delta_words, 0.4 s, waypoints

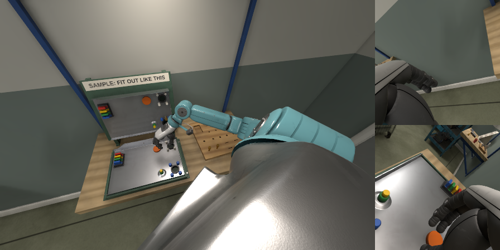R -112 526 367, -1 100 0, -96 -1 -28, 29, tips 15 26 124, 24 69 125, 6 70 125. L -447 379 -98, 0 100 0, 76 0 -65, 96, tips 15 12 123, 21 -106 124, 4 -106 125. Base. Head -50 46. Camera 634, 0 72 69, 100 0 0

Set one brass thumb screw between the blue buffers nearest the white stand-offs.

R right 165 away 20 ccw 1 tipright 1 open 1t500498501i500500501m500499501 L right 0 tipaway 0 B500500500
